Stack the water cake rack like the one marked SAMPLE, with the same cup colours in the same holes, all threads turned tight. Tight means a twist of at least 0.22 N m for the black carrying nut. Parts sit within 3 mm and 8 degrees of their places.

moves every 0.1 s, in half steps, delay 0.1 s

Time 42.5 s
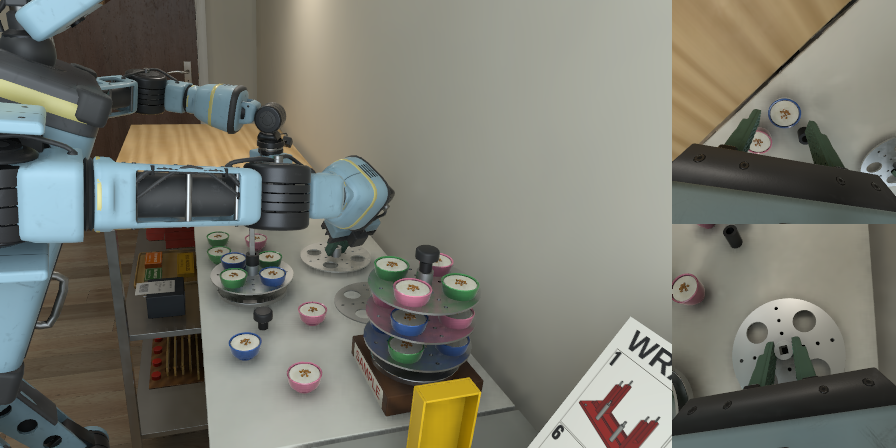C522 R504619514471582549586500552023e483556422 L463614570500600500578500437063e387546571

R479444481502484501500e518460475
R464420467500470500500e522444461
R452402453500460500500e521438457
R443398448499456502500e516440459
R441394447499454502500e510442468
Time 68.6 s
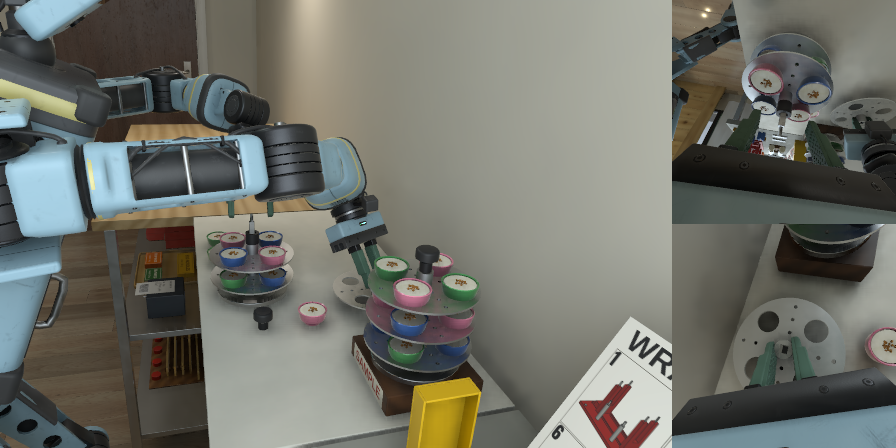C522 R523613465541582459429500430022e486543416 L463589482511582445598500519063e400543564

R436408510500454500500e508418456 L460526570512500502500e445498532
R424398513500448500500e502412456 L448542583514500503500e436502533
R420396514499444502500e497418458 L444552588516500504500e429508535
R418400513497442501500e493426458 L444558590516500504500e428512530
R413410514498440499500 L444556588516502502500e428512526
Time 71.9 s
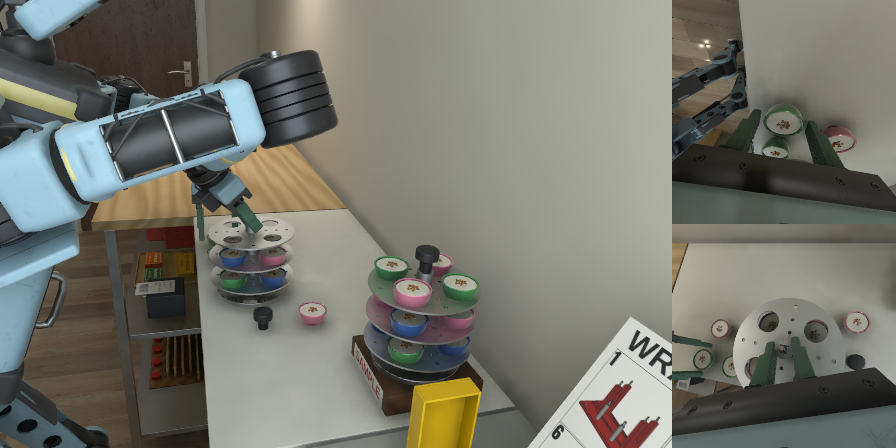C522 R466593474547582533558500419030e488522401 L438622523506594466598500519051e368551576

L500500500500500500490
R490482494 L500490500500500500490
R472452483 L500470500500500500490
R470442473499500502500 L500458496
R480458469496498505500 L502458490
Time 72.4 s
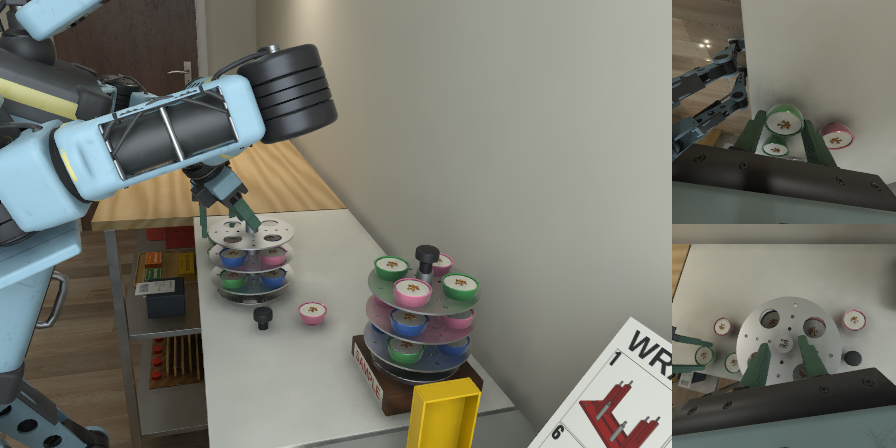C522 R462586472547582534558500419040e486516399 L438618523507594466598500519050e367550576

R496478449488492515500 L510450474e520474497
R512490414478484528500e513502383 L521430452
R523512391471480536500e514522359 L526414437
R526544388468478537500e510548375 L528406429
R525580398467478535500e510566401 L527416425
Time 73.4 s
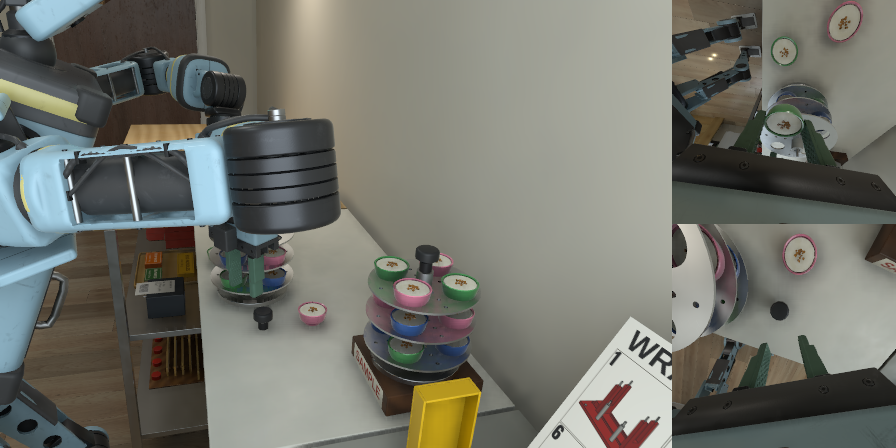C522 R468606431500600501578500437040e490533359 L452587488506594467598500519050e399533563

L515500461
R497500501500500500500
hold
hold
hold
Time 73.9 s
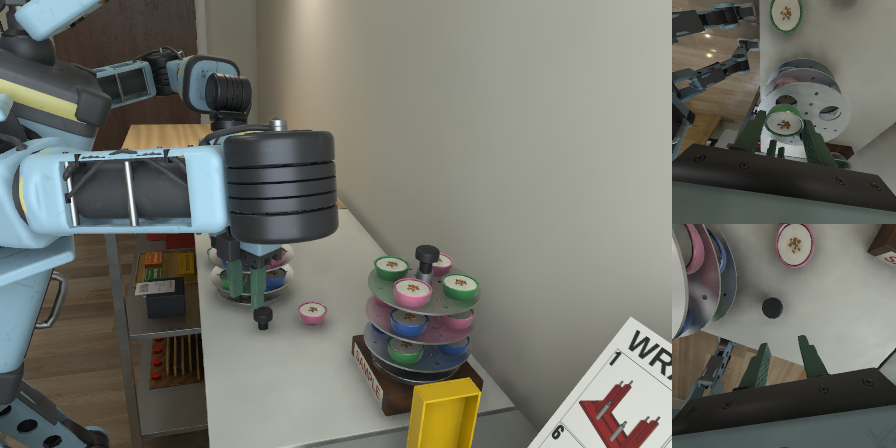C522 R468607431500600500578500438040e490533358 L455587481507594467598500519050e404533560

hold
L500500500
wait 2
L500508500
L500516500
L500524500
L500526500
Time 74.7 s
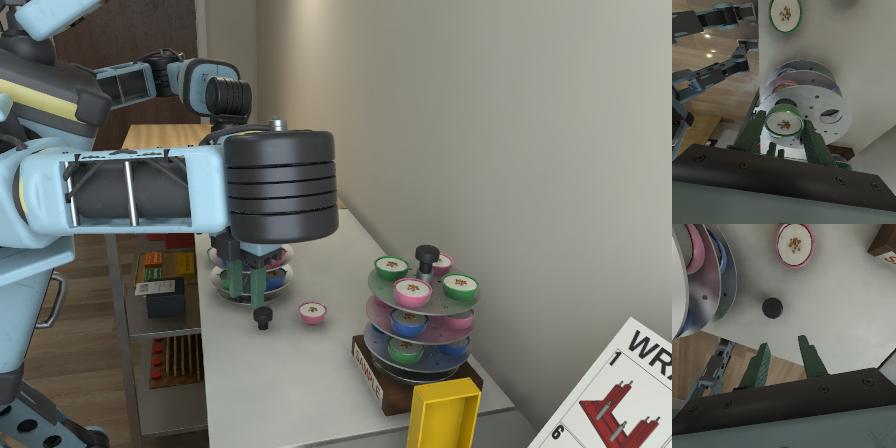C522 R468607431500600500578500438040e490533358 L455590481506594467598500519050e404534560

L500520500
L500512500
hold
hold
hold
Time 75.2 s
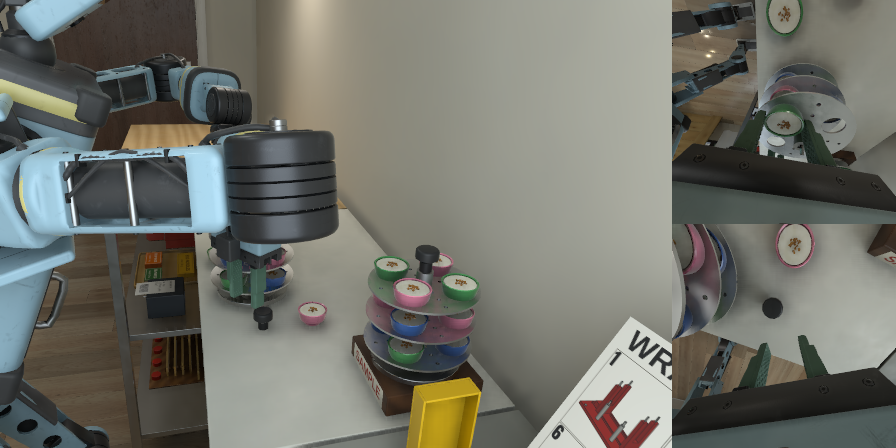C522 R468607431500600500578500438040e490533358 L455593481507594466598500519050e404536560

L499502502500500500513
hold
hold
hold
L500486504
L499460513
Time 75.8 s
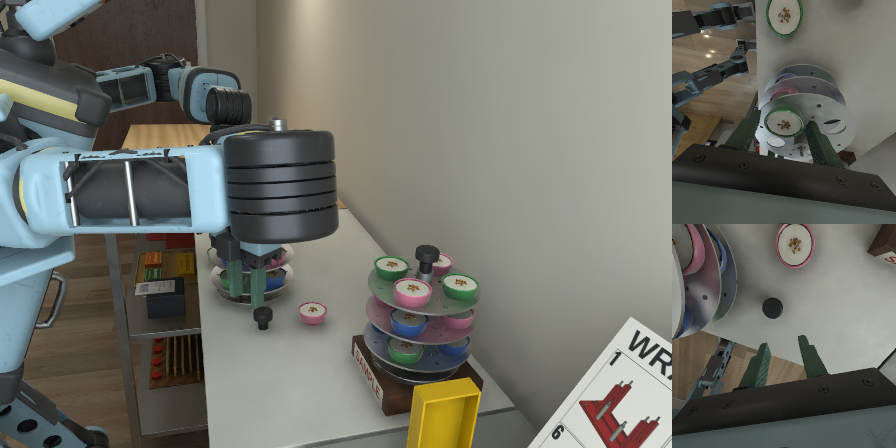C522 R468607431500600500578500438040e490533358 L455593481507594466598500519063e404536560

L495452519
L491464522
L481486533e467488519
L469504552
L463532561
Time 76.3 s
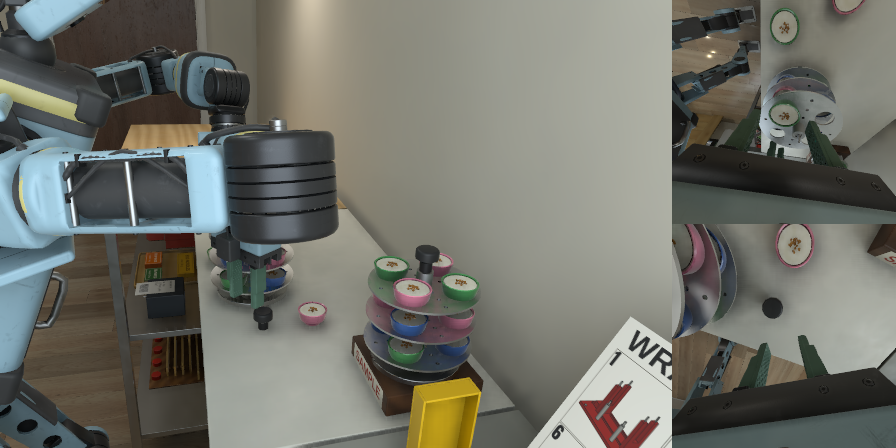C522 R469607431500600500578500438040e490533358 L452585488507594467598500519063e395533566

L468568554
L475592542
L478602534
L482590530
L488566521e482526508
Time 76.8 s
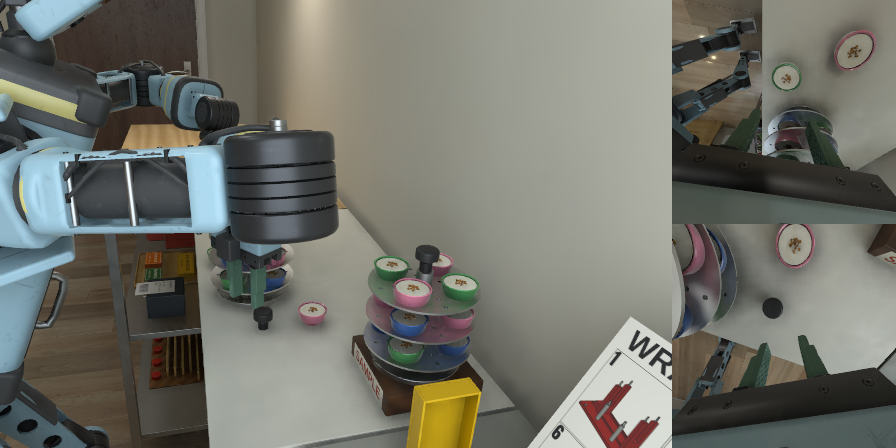C522 R469607431500600500578500438040e490533358 L444606501506594466598500519063e384546572

L493538512
L496516505
hold
hold
hold
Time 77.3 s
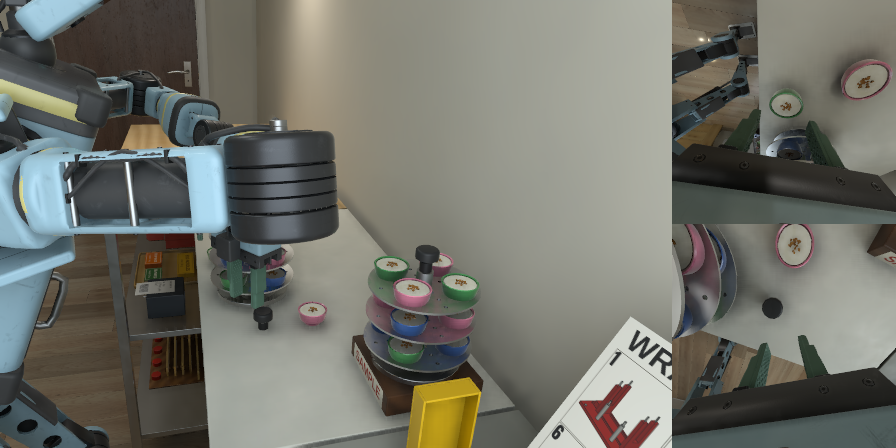C522 R468607431500600500578500438040e490533358 L442613503506594466598500519063e382547572

hold
L503508499
L501520498
L500534500
L499540502
L499534502
L500522500
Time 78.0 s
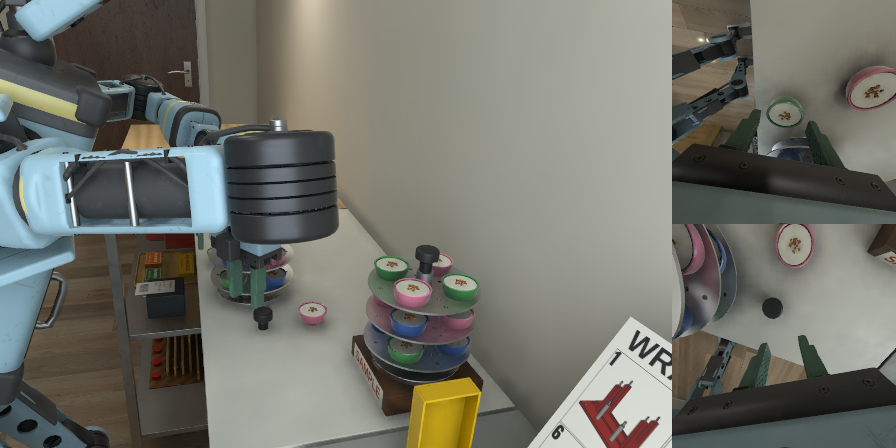C522 R468607431500600500578500438040e490533358 L442620503506594466598500519063e383551572

L501512498
hold
hold
hold
L499498502500500500460
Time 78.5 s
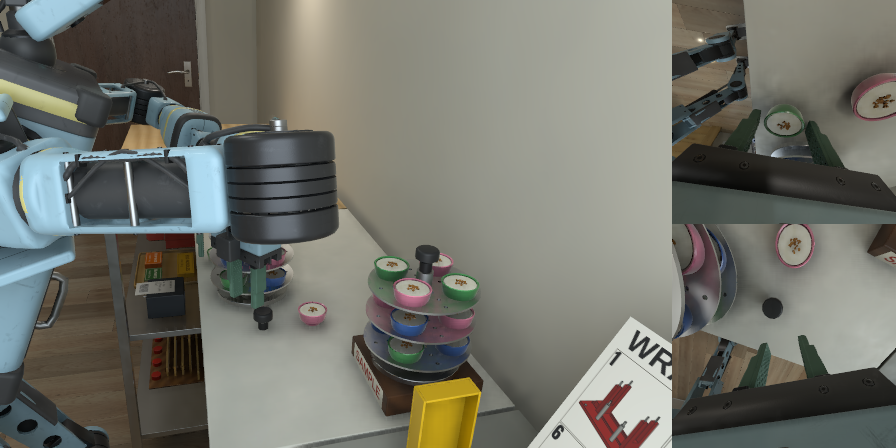C522 R468607431500600500578500438040e490533358 L442622503506594466598500519063e384552572

L499498502500500500460
L500500500500500500460
L500500500500500500490
L500490500500500500490
L500470500500500500490
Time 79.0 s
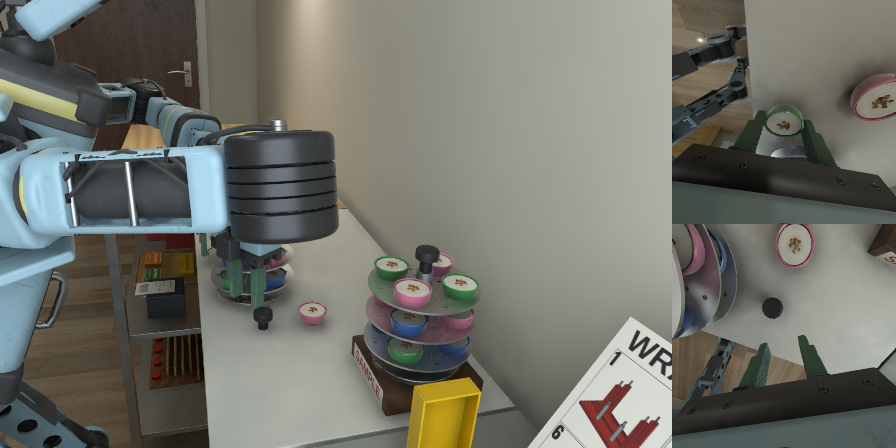C522 R468607431500600500578500438040e490533358 L442621503506594466598500519050e383552572

L501456498e497474503
L504454495e502472501
L508440490e510468495
L515412482
L519390478
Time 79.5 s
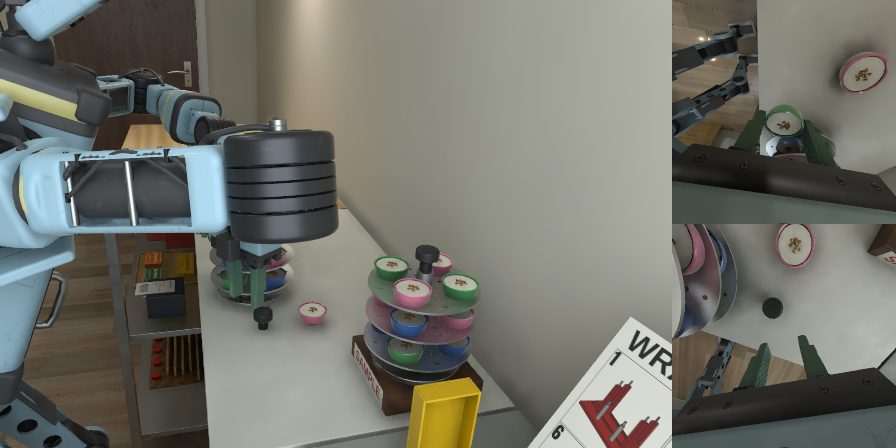C522 R469607431500600500578500438040e490533358 L444605501507594467598500519050e385543572

L523382475
L525382473e529438479
L527388470
L538410457
L554442439
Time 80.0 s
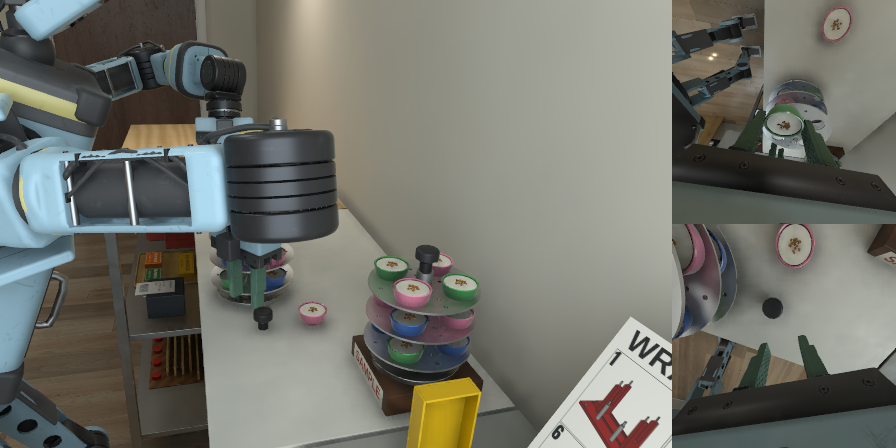C522 R468607431500600500578500438040e490533358 L452575493507594467598500519050e394529565

L568476424
L577502416
L574530419e581504429
L566558429e568516436
L551568447
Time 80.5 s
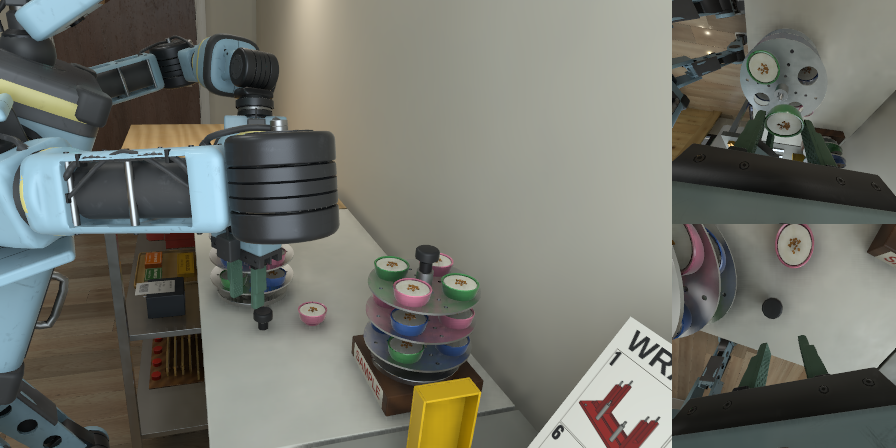C522 R469607431500600500578500438040e490533358 L471578472506594467598501519050e416528547

L535556464
L520536482
L509516493
hold
hold
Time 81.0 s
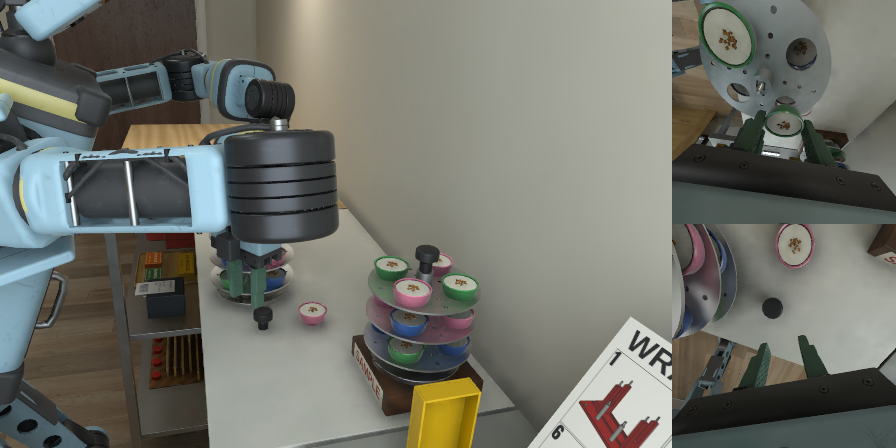C522 R468607431500600500578500438040e490533358 L476587467507594467598500519050e421532542

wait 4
L497508501
L497516501
L499524502
L500526500
L500522500
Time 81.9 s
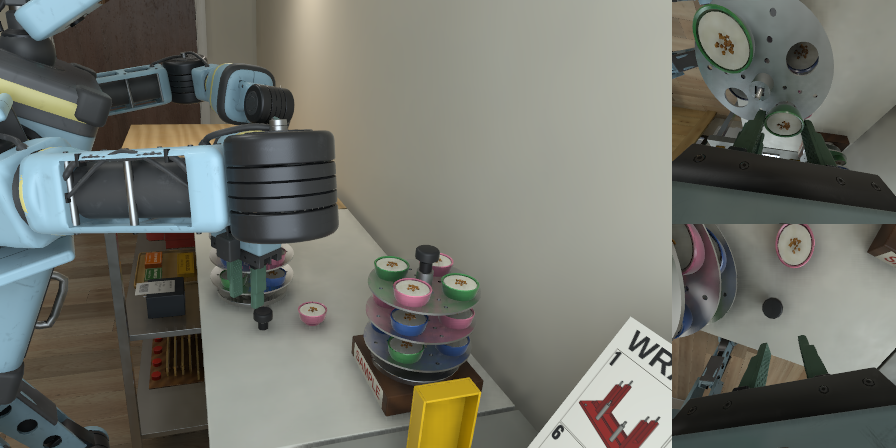C522 R468607431500600500578500438040e490533358 L476591467507594467598500519050e421535543

L500514500
hold
hold
R500500500500500500523 L500502500500500500513
hold
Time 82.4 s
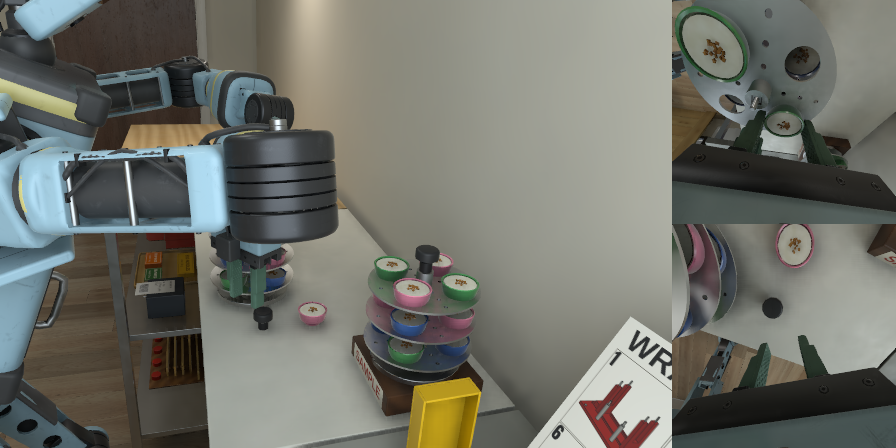C522 R468607431500600500578500438042e490533358 L476593467507594467598500519050e421536543

L500502500
hold
R504500501 L499496502
R515504510 L498474510
R533508521 L497452518
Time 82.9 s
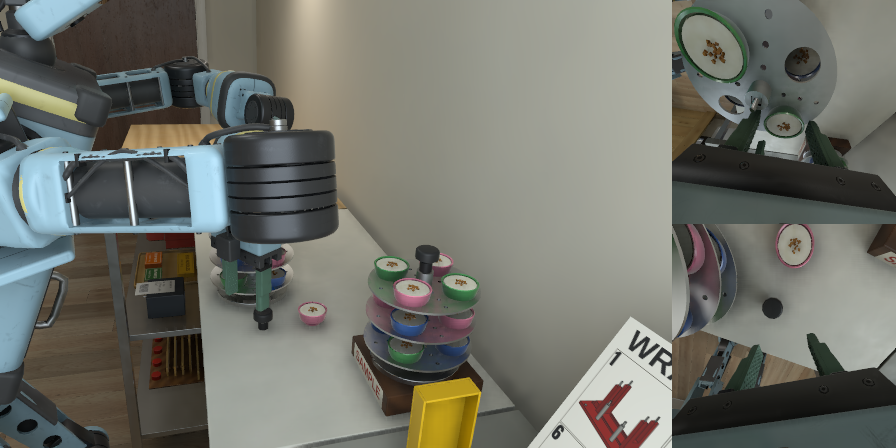C522 R469607431500600500578500438063e490534359 L476592467507594467598500519063e421535543

R557514535 L497448518
R576518547500502500500 L496458516502502501500
R585520552e510510545 L497466529506512502500
R583520552e510510547 L495474552512524502500
R564516540e506510539 L492492581519540501500e486484514
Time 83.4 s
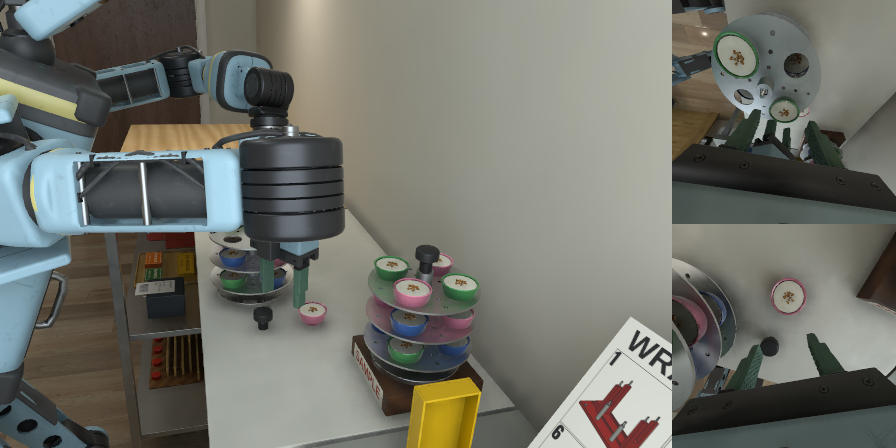C522 R487611442499600500578500437063e492537369 L475581474504595469599500513063e418530546

R543512527e504508527 L489516601526552499500
R523504513 L491548601527550497500
L492576591523544496500
R500500500 L492594583521542495500
L493596574520538493500
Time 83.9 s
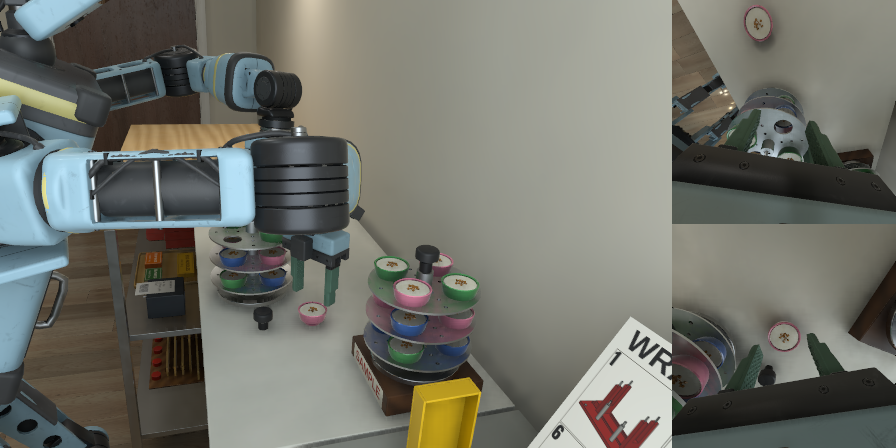C522 R495613447500600500578500437063e493538372 L472592499497599490596500470063e413534552

L495578556516528493500e486528518
L498550538508518495500e489514513
L500524517
L499508504503502499500
hold
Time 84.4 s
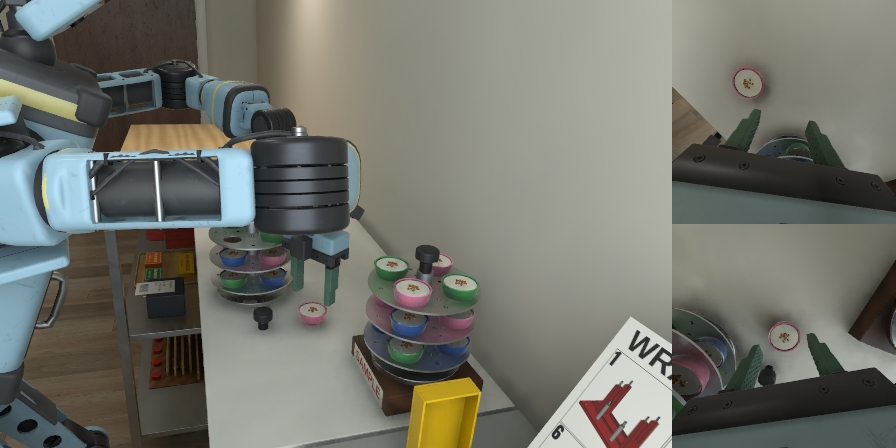C522 R495613447500600500578500437063e493538372 L471607510500600500588500453063e410539555

L500498500500500500500
hold
hold
R500510500
R498522499
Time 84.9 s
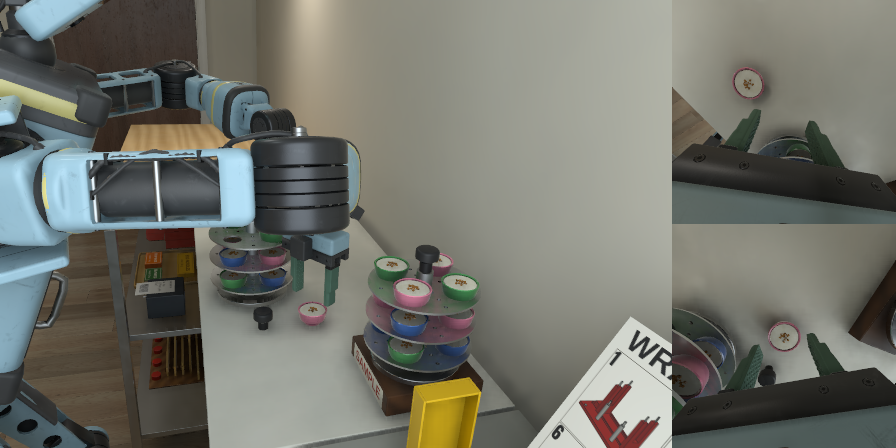C522 R495613447500600500578500437063e493538372 L471607510500600500588500452063e410539555

R499534497
R499540497
R501534498
R500522500
R500510500
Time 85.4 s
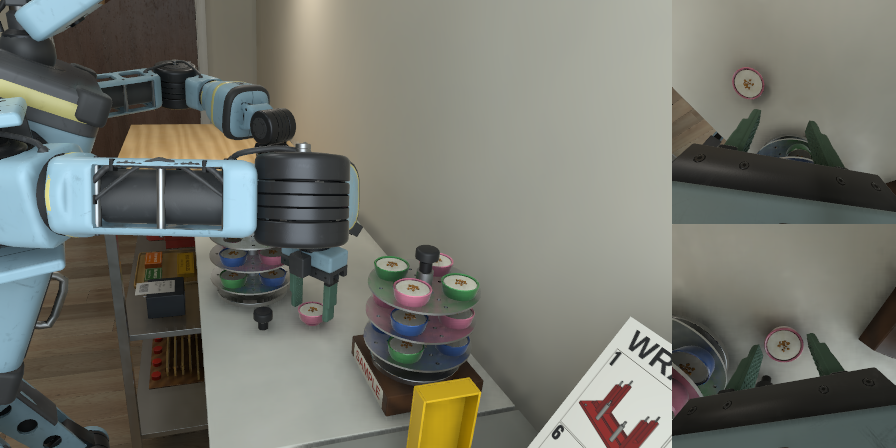C522 R495622447500600500578500437063e493543373 L471607510500600500588500453063e410539555

hold
hold
R500500500500500500460
R500500500500500500460
R500500500500500500460
R500500500500500500460
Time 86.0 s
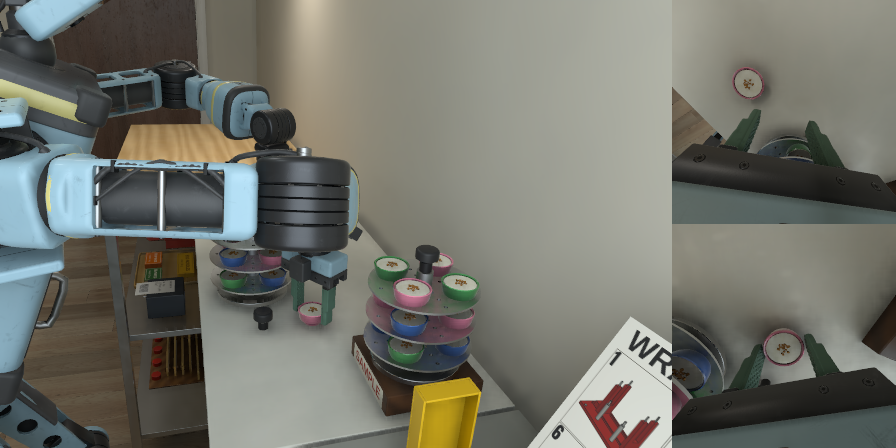C522 R494623447500600500578500437051e494543373 L471607510500600500588500452063e410539555

R500498500500500500490 L499502502
R500480500500500500490 L489506511
R500460500500500500490 L477514525
R496452500e497468497 L461522545
R487448499 L452528558500502500500
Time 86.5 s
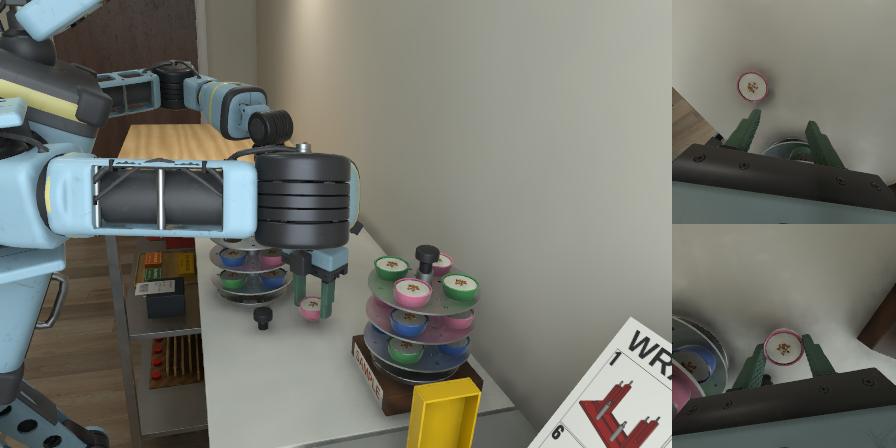C522 R494617447500600500578500437050e493539372 L468609514500600500588500452063e405540560

R467424498 L456524552
R445402494 L469518535
R427390489e488442482 L485508516
R418394490e486438492
R416410506e489444513 L500500500e503500499
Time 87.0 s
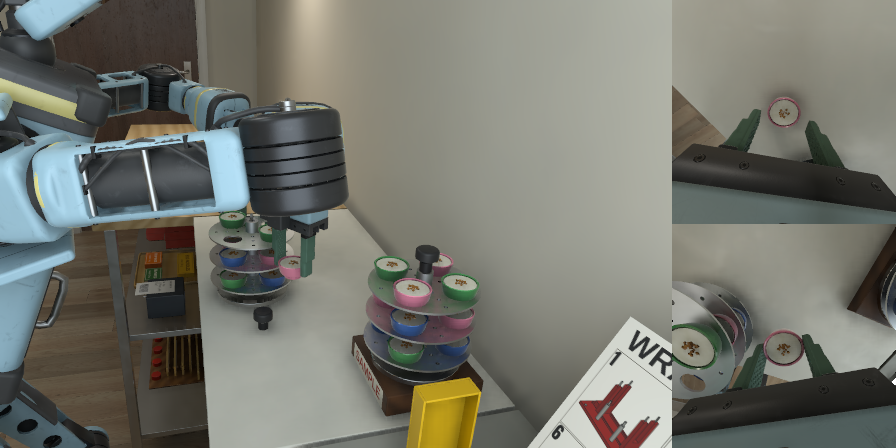C522 R481593445501600501578500437050e490525369 L459613524500600500588500452063e397542566

R417438526e493456540 Le503496499
R421478560e497470580
R427512583e498488611
R442526576e497500597
R462518554
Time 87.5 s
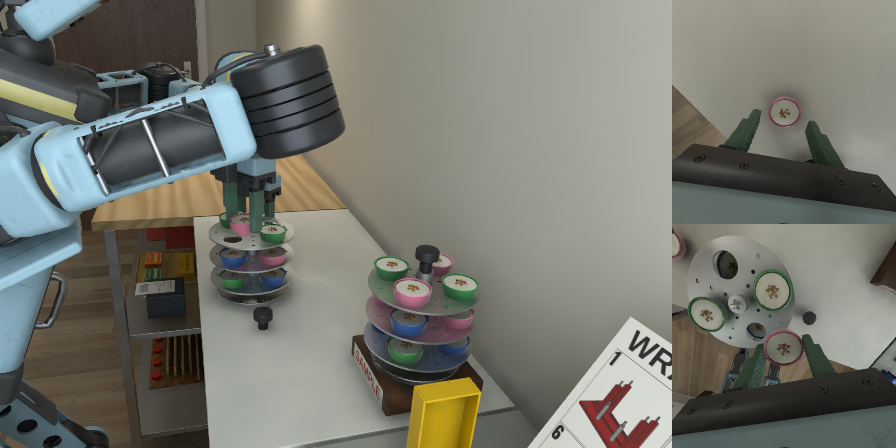C522 R461585458500600499578499437050e489519389 L459613524500600500588500452063e397541565

R482510525
R495502509
hold
hold
hold
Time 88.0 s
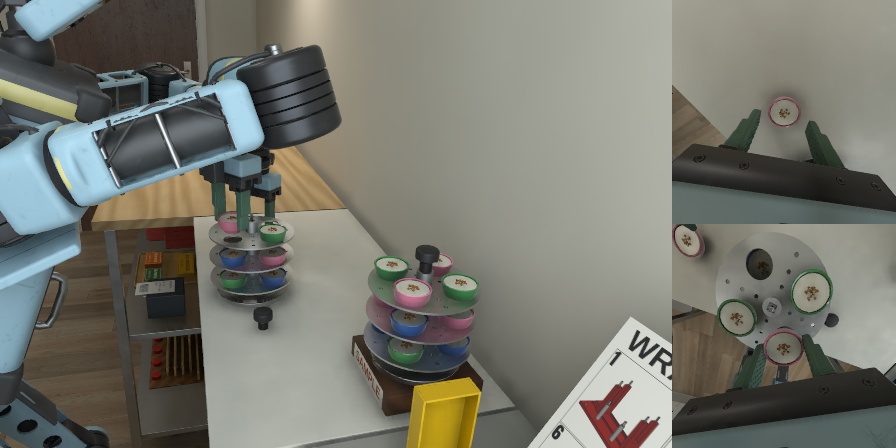C522 R457587463500600500578500437050e489519393 L459614524500600500588500452063e397542565

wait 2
R501506498 L500510500
R501514498 L502522501
R502524501 L501534503
R502528501 L501540503
R500522500 L500534500
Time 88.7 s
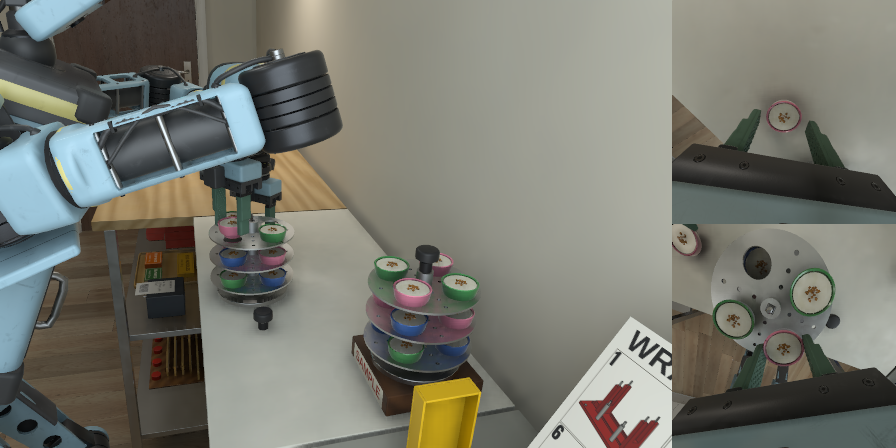C522 R457591463500600500578500437050e489522394 L459619524500600500588500452063e398545565

R500512500 L500522500
R500504500 L500510500
hold
hold
hold
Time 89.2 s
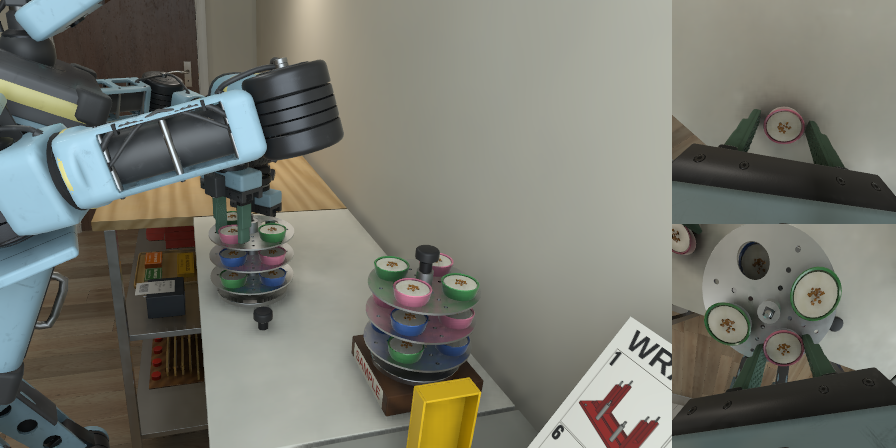C522 R457593463500600500578500437050e490523394 L460623524500600500588500452063e398547565

R500502500500500500513 L500500500500500500460
L500500500500500500460
L500500500500500500460
L500500500500500500490
R500484500 L500488500500500500490
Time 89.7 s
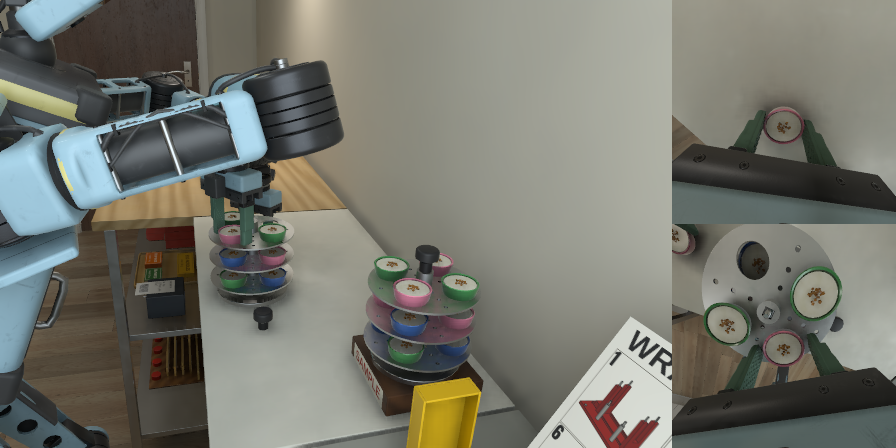C522 R457594463500600500578500437063e490523394 L460623524500600500588500452050e398547565

R500458500 L500470500500500500490
R501448498500506500500e492470488 L501458498e497474501
R503462493500514500500e494474487 L502458490e503472497
R513478484499534502500e496482477 L507446477
R526488472499562502500e497482463 L513424460
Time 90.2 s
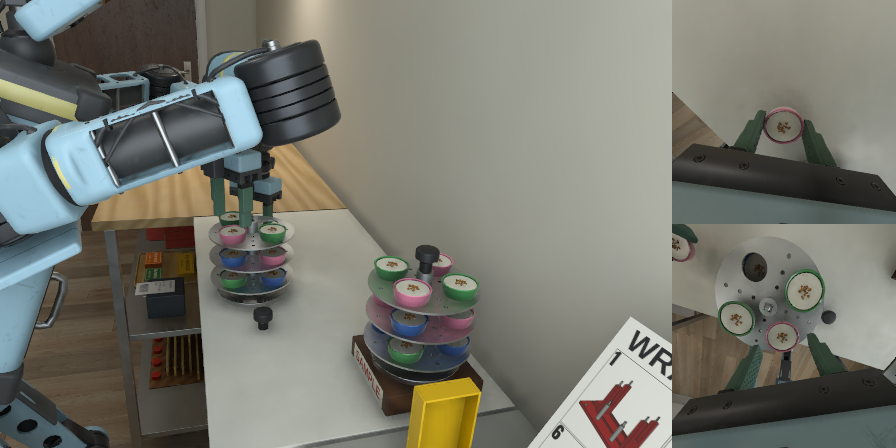C522 R459584461500600500569500427063e488517390 L460612522500600500588500452050e399541565

R532492461500584500500 L517408446
R536494456500596500500 L519398439
R537508454499600502500e498492445 L519412434
R539520455500602500500e498496445 L522422431
R539538455500602500500e499506452 L527450420
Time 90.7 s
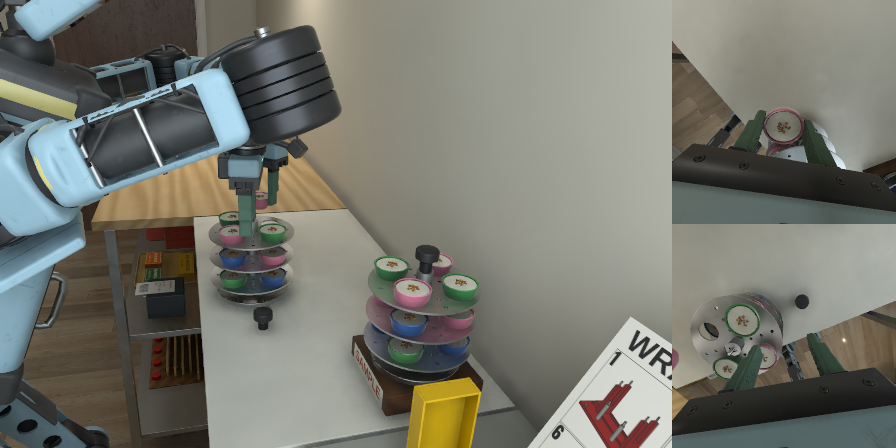C522 R468585450500600500488500401063e488515376 L466588505500600500588500452050e408529556

R539560455499602502500e503518458 L532484407
R539572455499600502500e504522463 L528506410
R539578455500600500500 L522510431
R532566461500586500500 L513508460
R521546474500562500500
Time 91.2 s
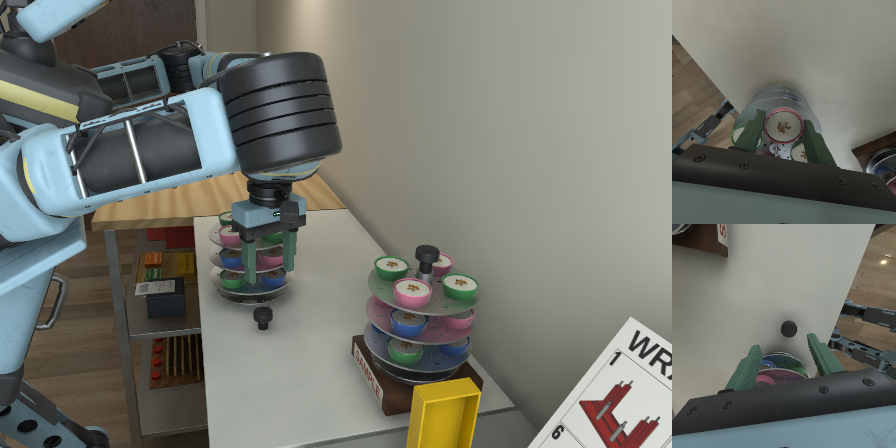C522 R478603438500600500414500449063e489522366 L472587486500600500588500452050e420528542

R512528485500538500500
R507512494
L500500500
hold
hold
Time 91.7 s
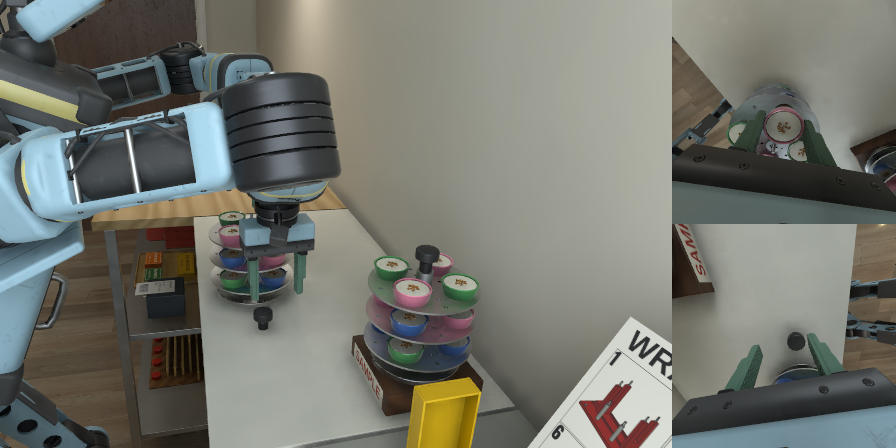C522 R480607436500600500407500464063e489524364 L472587485500600500588500452050e420528542

hold
L500508500
L500516500e500502500
L502524501e503504497
L503526499
L500522500
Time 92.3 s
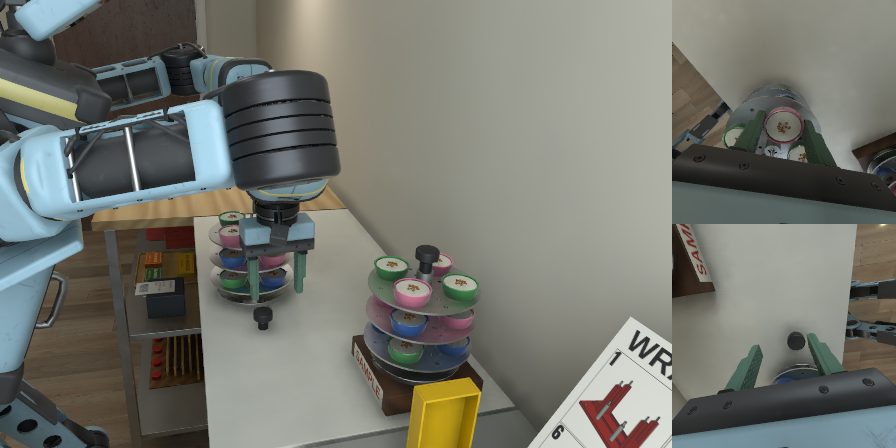C522 R480607436500600500407500463063e489524364 L472592485500600500588500452050e421530542

L500510500
L500506500
hold
hold
R500500500500500500485 L500502500500500500513
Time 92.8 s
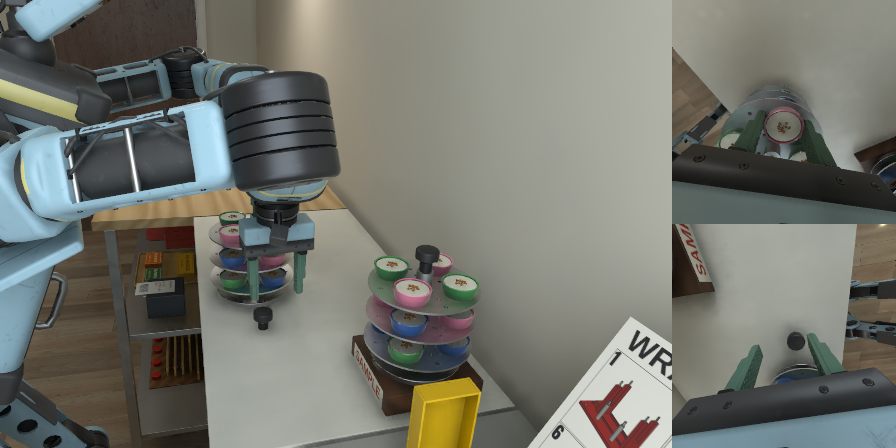C522 R480607436500600500407500463063e489524364 L473594485500600500588500452050e421531542

hold
hold
hold
R493506506 L500484500
R482518514 L500458500
